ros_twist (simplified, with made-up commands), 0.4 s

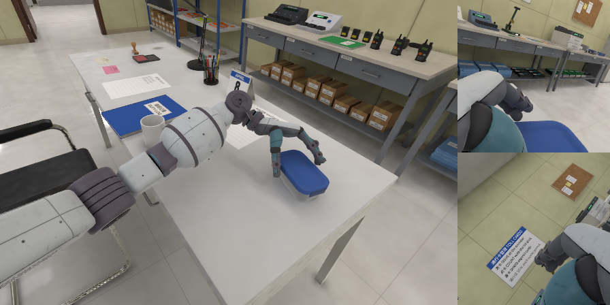R 743 -132 1160, 84 52 12, 49 -84 25, 119, tips 21 -14 152, 30 130 154, 6 130 155. L 934 328 834, -17 -77 -62, -93 33 -16, 117, tips 22 9 153, 30 -130 154, 6 -127 155. Camera 449 34 1294, 48 61 -63, 81 -59 4

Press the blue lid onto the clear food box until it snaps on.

right_twist: {linear: {x: 0.000, y: 0.000, z: 0.000}, angular: {x: 0.00, y: 0.00, z: 0.00}}
right_gripper: {position: 0.119}
right_thumb: {thumb_x: 0.000, thumb_y: 0.000, thumb_z: 0.000}
right_index: {index_x: 0.000, index_y: 0.000, index_z: 0.000}
right_middle: {middle_x: 0.000, middle_y: 0.000, middle_z: 0.000}
left_twist: {linear: {x: -0.076, y: 0.006, z: 0.069}, angular: {x: 0.08, y: 0.17, z: 0.09}}
left_gripper: {position: 0.117}
left_thumb: {thumb_x: 0.000, thumb_y: 0.000, thumb_z: 0.000}
left_index: {index_x: 0.000, index_y: 0.000, index_z: 0.000}
left_middle: {middle_x: 0.000, middle_y: 0.003, middle_z: 0.000}
